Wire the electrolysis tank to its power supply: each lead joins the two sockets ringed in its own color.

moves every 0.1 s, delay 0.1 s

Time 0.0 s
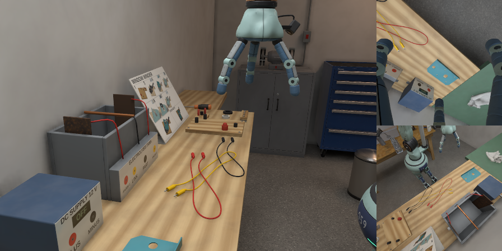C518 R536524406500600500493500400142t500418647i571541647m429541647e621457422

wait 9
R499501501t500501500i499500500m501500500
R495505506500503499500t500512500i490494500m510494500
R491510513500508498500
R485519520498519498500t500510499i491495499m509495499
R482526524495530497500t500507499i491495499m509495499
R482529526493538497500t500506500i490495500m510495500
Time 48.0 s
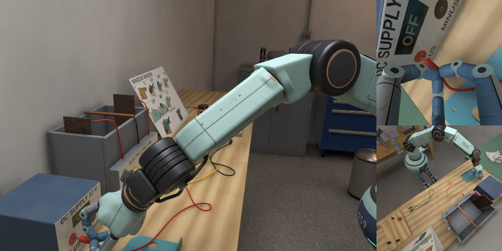C518 R454601378440578519574563476002t500492630i509503634m491503634e564513395

R494499502500500501500
R493499503502500505500
R492499502503500509500i491497495
R492499502503500509500i490497493m509497494
R490500503502500507500t500502499i489496493m510496494
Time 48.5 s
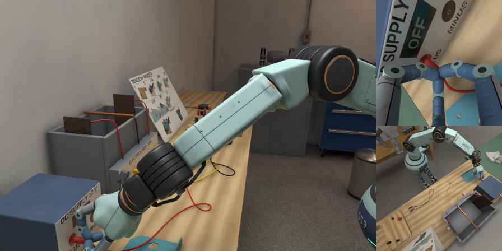C518 R451601379435573521570568478002t500492630i509503634m491504634e564515394

R489500503501500504500i489495492m510495493
R490500503
R500501501500500500500
hold
hold
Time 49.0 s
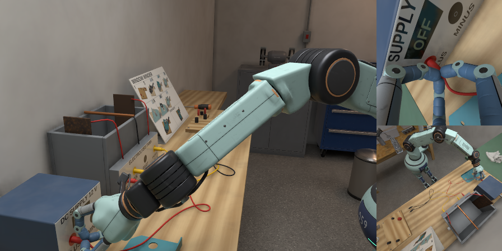C518 R449600379431569522565573479002t500494630i509504634m490505633e564516394

R498500501
hold
R500500500
hold
hold
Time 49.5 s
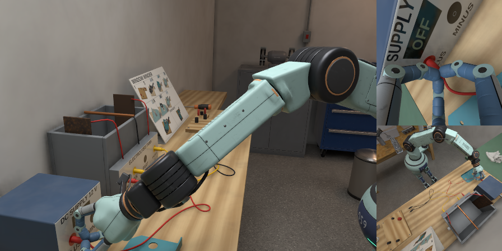C518 R450601379431569522565573479002t500493630i509503634m490504633e564516394

hold
Ri489496493
R499500500t500499500i493498494m507498495
Rt500495502i499502497m501501498
Rt500492502i504504498m497504499
Rt500493502i504505499m496504499
Rt500495502i504504500m496504500
Rt500496501i504503501m495504501
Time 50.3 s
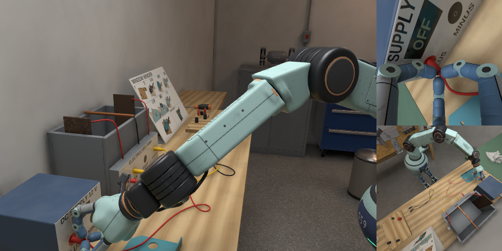C518 R449601379431569522565573479011t500486632i512506632m489506632e564516394

R502499500m497502500
R504497499m499501500
R508494498
R511491499500500499500
R513491505500501498500
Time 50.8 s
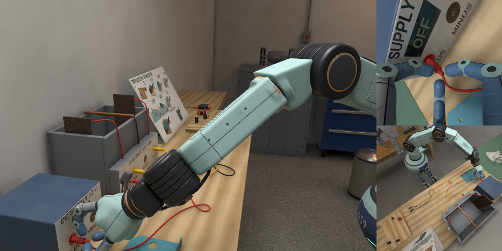C518 R451600378431569522565573479020t500482633i515509633m485509632e565513394

R514492514501502497500
R520494529501504496500
R526494542501506495500
R530494551500509494500
R531496554500511493500
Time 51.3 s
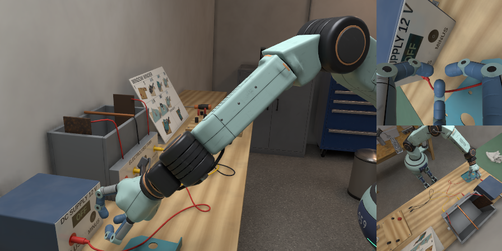C518 R461595390436572527568569476020t500482633i516509633m485509632e569501399

R531497556500512493500
R531498557499513494500
R532498558499514495500
R531499558499515495500
R531499558499516496500
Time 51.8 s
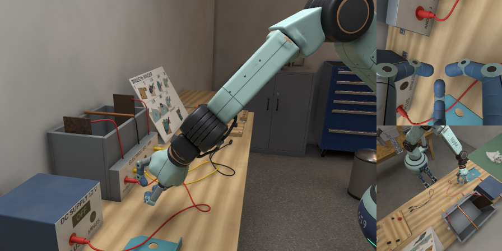C518 R479593420451578538568562460020t500482633i516509633m485509632e575488411

R530499557499517497500
R530499558498518497500
R531500558498518497500
R530500557499518498500
R530501558499519499500
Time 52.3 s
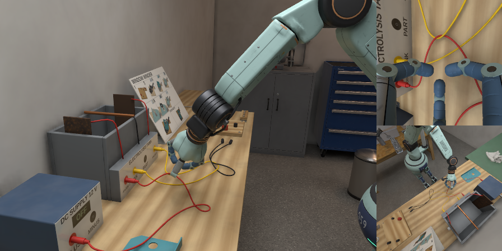C518 R497593452469582548555556438020t500482633i516509633m485509632e580482423

R530501558499520499500
R531501558499520499500
R531501558499520500500
R530502558500520501500
R530503557500520501500
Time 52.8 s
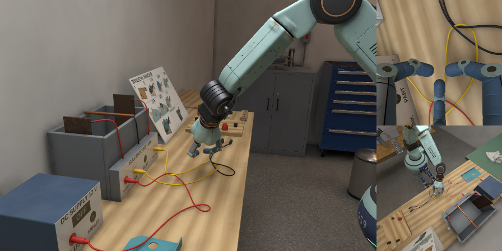C518 R514593484489584553529554421020t500482633i516509633m485509632e583480436

R530503559500520501500
R530503558501519502500
R530504558501518502500
R530505557501517502500
R529507557502517502500
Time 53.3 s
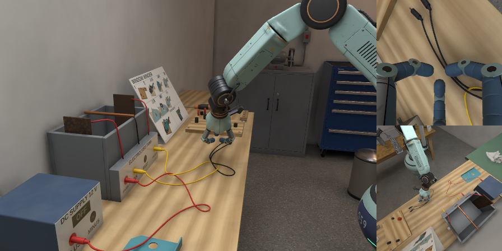C518 R532595515506584554497554416020t500482633i516509633m485509632e584483450

R525509550502514502500
R520510540501511501500
R514509527501507500500
R507507515501503500500
R503504506
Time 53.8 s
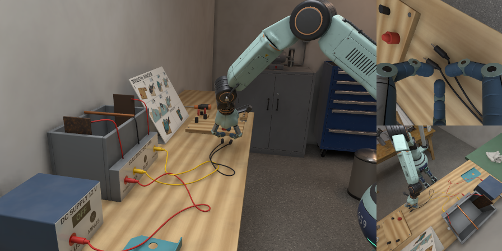C518 R544600538516583553477555420020t500482633i516509633m485509632e584490463

hold
hold
hold
R504510503500502500500
R509520507500503500500
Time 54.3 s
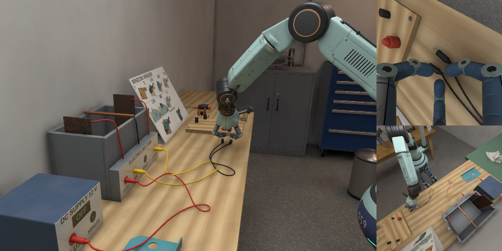C518 R545601541517583553476556421020t500482633i516509633m485509632e584491464

R507523507
R503519505
R501514502
R500509501
R500506500
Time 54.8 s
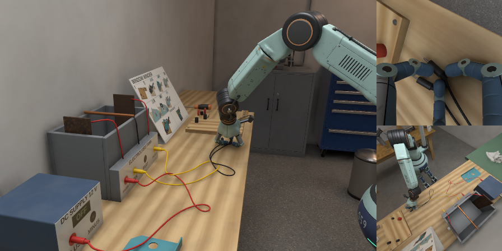C518 R548611543518583553473556421019t500482633i516509633m485509632e582497468

R500506501t500506500i495498500m504499501
R500506501m504499501
Rt500505500m504499501
Rt500499500i495499500m505499500
Ri495498500m505499500
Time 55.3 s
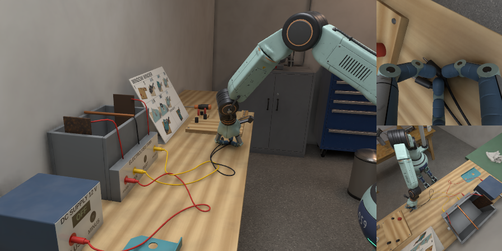C518 R548611543518583553473556421011t500486632i511506633m487506633e581497468

Ri499500500m505498500
Ri499501499m502501499
Rt500502499i496500497m504500497
Rt500504499i494499497m506499496
hold
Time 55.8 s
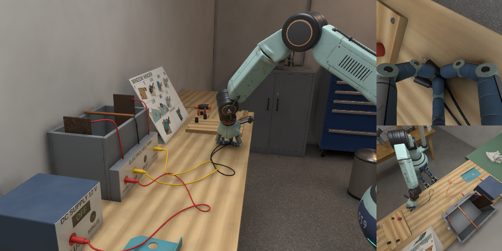C518 R547611543518583553474556421010t500484632i511504632m489504633e581497468

Ri494498497
hold
R501504501
R501500501
R501495501
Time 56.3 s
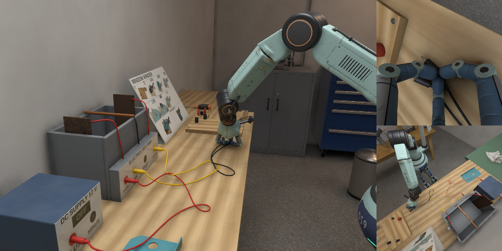C518 R548611543518583553473556421007t500487630i509504632m490504632e581497468

R501489501t500501500i494498496m506498496
R500485500t500502500i493497496m507498496
R500483500t500502499
R500484500t500501500
R500491500t500501500
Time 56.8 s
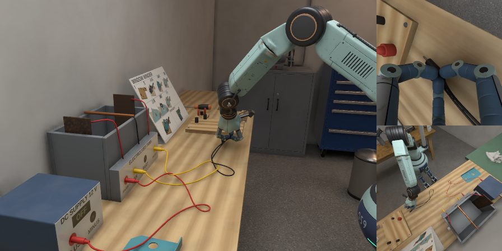C518 R548604543518583553474556421005t500489630i509504633m490504633e583494467

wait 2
Rt500501500
Rm507497495
Ri492497495m508497495
Rt500501500
hold
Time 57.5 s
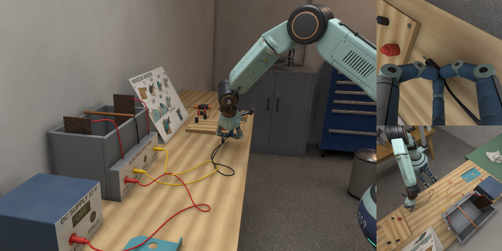C518 R548603543518583553474556421005t500489630i509504633m490504633e584493466

hold
Rt500502500
hold
Rm509497495
R500499500t500502499i490496493m510497493
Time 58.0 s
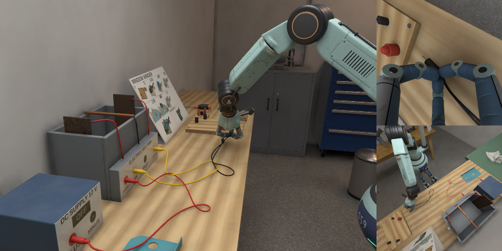C518 R548603543518583553474556421003t500491630i509503633m490503633e584493466

R499492498501499501500t500502499i489496492m511496492
R496485494501498502500t500503499i488496492m512496492
R488481483501492502500
R479479472501484503500
R473482463500478503500t500503499i487495491m513496491
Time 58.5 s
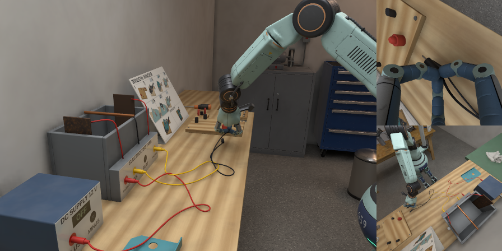C518 R544597538511582555479556420002t500492630i509502633m491502633e586488463

R470487458499474503500
R469492457499471504500
R467494456499469504500
R466497455499467505500
R465499455498466505500
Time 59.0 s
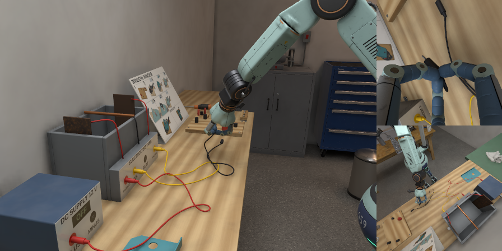C518 R526591516476583551519556419002t500492630i509502634m491502633e591477450

R467501460497469505500
R469503464497472505500
R472504468498475505500
R474504472498478505500
R472506473498478505500
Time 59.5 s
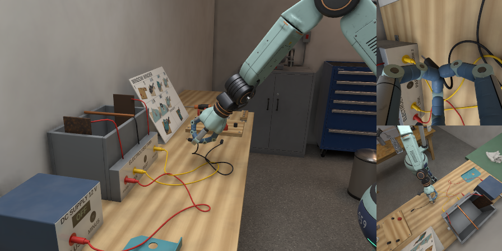C518 R508592495447581527553556437002t500492630i509502634m491502633e591476447

R468507472498478505500
R466510472498479506500
R465512474498480506500
R467513482499484505500
R472513489499489504500
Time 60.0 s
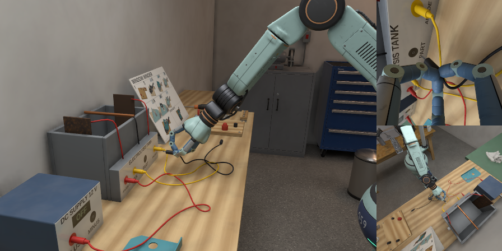C518 R490597479434575502568560459002t500492630i509502634m491502633e583483449

R481510495499494503500
R489507500
R495503501
R498501501
hold
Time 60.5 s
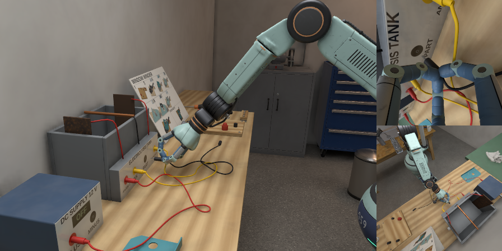C518 R482601477432573496569562464002t500492630i509502634m491502633e577491452

hold
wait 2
R497500500500500498500
R493499500500500497500
R492499501500500498500
R494500501
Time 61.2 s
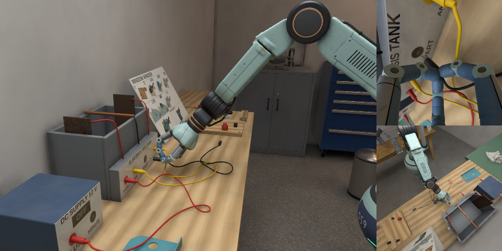C518 R481601477434575496571561464002t500492630i509502634m491502633e577492451

R495501500
R494502499
R494501500
R494499502500500501500
R492498502501502506500
